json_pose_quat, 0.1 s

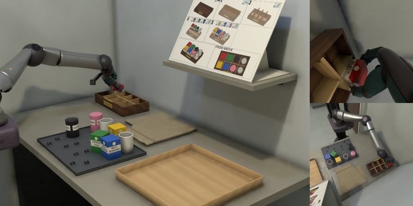R 801 308 73, 65 -2 -76, 3 100 0, 62, tips 15 8 124, 24 85 125, 6 85 126, -10 41 63, -22 40 56. Base. Camera -341 -1607 717, 56 77 -32, 81 -59 -2
{"arm": {"position": [0.801, 0.308, 0.073], "rotation": [0.347, 0.017, 0.938, -0.005], "gripper": 0.062, "thumb": [0.015, 0.008, 0.124], "index": [0.024, 0.085, 0.125], "middle": [0.006, 0.085, 0.126], "ring": [-0.010, 0.041, 0.063], "little": [-0.022, 0.040, 0.056]}, "base": [0.000, 0.000, 0.000]}

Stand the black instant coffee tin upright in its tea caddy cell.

{"arm": {"position": [0.801, 0.307, 0.091], "rotation": [0.347, 0.017, 0.938, -0.003], "ring": [-0.010, 0.041, 0.065], "little": [-0.022, 0.040, 0.058]}}
